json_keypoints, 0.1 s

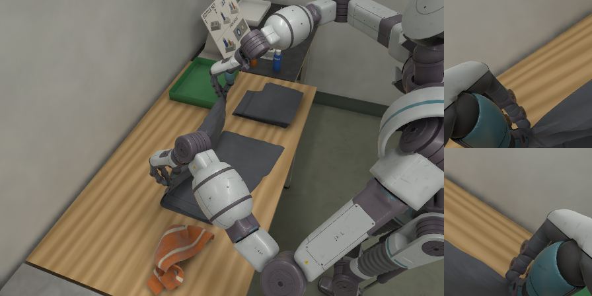R 715 -209 239, 1 0 -100, 100 -1 1, 0, tips 20 51 152, 32 64 155, 4 63 153. L 755 213 146, 1 -1 -100, -100 1 -1, 0, tips 23 -49 152, 33 -68 155, 7 -64 153. Base. Camera 275 949 1136, 25 -67 -70, -94 -35 0
{"right": {"points": [713.8, -209.0, 359.5, 705.1, -209.0, 239.4, 725.1, -209.1, 239.6], "thumb": [20.1, 51.2, 151.9], "index": [31.8, 63.5, 154.5], "middle": [4.4, 62.8, 153.2]}, "left": {"points": [753.9, 213.6, 266.0, 745.3, 213.1, 145.9, 765.3, 212.9, 146.1], "thumb": [22.9, -49.2, 152.4], "index": [33.0, -68.3, 155.1], "middle": [6.5, -64.4, 153.4]}, "base": [0.0, 0.0, 0.000]}

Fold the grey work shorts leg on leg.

{"right": {"points": [691.7, -209.0, 345.5, 682.6, -208.9, 225.4, 702.6, -209.0, 225.6], "thumb": [25.0, 81.5, 137.6], "index": [28.2, 41.5, 143.8], "middle": [6.3, 53.2, 148.2]}, "left": {"points": [741.1, 213.9, 260.0, 732.3, 213.5, 139.9, 752.3, 213.3, 140.1], "thumb": [26.1, -80.8, 138.0], "index": [28.5, -44.1, 144.0], "middle": [6.2, -55.4, 149.1]}, "base": [0.1, 0.0, 0.000]}
